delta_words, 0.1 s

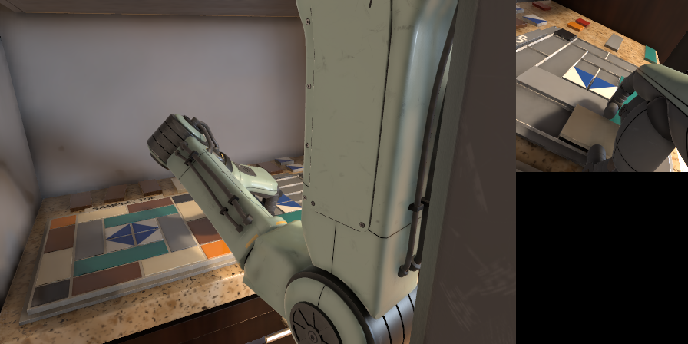R -23 323 642, 1 96 28, 90 -13 41, 26, tips 22 25 130, 23 85 131, 8 54 76, -14 52 68. Base. Camera 341, -1 32 95, 100 3 0

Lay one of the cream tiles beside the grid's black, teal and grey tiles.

R down 3 tipaway 0 close 15t501512496i502489496m500500500r500499500
